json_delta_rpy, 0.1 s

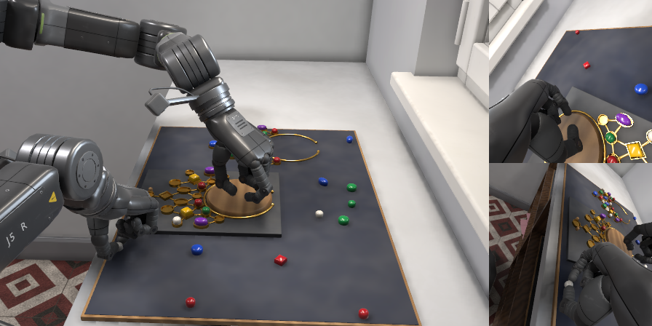R 358 -100 11, 0 0 -100, 34 94 0, 1, tips 18 34 106, 19 57 107, 6 44 68, -10 40 61, -22 40 55. L 527 2 40, -1 0 -100, -86 52 1, 6, tips 18 -32 107, 18 -62 108, 6 -44 68, -10 -41 60, -22 -40 54. Base. Camera 556 -702 491, -3 88 -48, 100 4 1

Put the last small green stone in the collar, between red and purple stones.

{"right": {"position": {"x": 9.5, "y": 13.1, "z": 5.6}, "rotation": {"roll": 0.0, "pitch": 0.0, "yaw": -2.4}, "grip": 0.00, "little": {"little_x": -0.1, "little_y": 0.3, "little_z": -1.0}}, "left": {"position": {"x": 22.4, "y": 4.6, "z": -0.8}, "rotation": {"roll": 0.1, "pitch": -0.1, "yaw": 1.4}, "grip": 0.06, "middle": {"middle_x": 0.0, "middle_y": 0.3, "middle_z": 1.3}, "ring": {"ring_x": 0.0, "ring_y": 1.1, "ring_z": 1.4}, "little": {"little_x": 0.4, "little_y": 1.2, "little_z": 1.6}}}
